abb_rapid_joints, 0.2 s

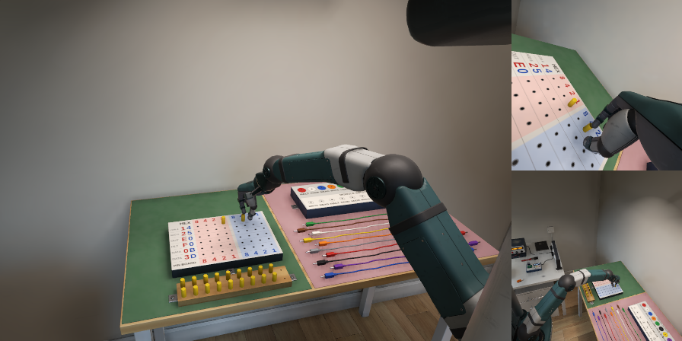R joints -32 43 73 25 0, 660 386 67, 3 2 -100, 85 52 4, 10, tips 15 29 124, 15 64 125, 7 44 74. Torso joints 488. Camera -274 411 692, 89 -5 -45, -4 -100 3
MoveAbsJ [-31.5,43.1,73.0,24.9,0.2], vmax, fine, tool0;
g_MoveTo 9.6;
Set_thumb [15.1,29.3,124.0];
Set_index [15.2,64.1,124.6];
Set_middle [6.6,43.6,74.2];
Set_torso [488.5];

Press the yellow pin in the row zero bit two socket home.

MoveAbsJ [-31.5,44.8,72.3,26.0,0.0], vmax, fine, tool0;
g_MoveTo 9.9;
Set_thumb [15.1,29.4,124.0];
Set_index [15.0,65.3,125.3];
Set_middle [6.5,43.9,74.1];
Set_torso [487.2];
